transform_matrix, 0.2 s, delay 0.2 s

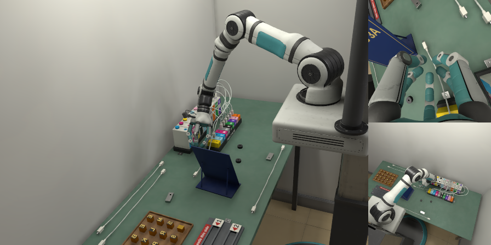R 573 -40 908, -6 64 -77, 8 -77 -64, 28, tips 0 -22 147, 21 -7 147, 13 17 147, -13 17 147, -20 -7 147. Base. Camera -82 1171 1775, 45 -76 -48, -88 -46 -10
matrix: 0.995 0.076 -0.057 0.573 0.095 -0.767 0.635 -0.040 0.004 -0.638 -0.770 0.908; gripper: 0.028; thumb: 0.000 -0.022 0.147; index: 0.021 -0.007 0.147; middle: 0.013 0.017 0.147; ring: -0.013 0.017 0.147; little: -0.020 -0.007 0.147
base: 0.000 0.000 0.000

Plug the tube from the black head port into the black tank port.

matrix: 0.999 0.031 -0.022 0.564 0.038 -0.770 0.637 -0.009 0.003 -0.638 -0.770 0.881; gripper: 0.027; thumb: 0.000 -0.022 0.148; index: 0.020 -0.007 0.147; middle: 0.012 0.017 0.148; little: -0.021 -0.007 0.147
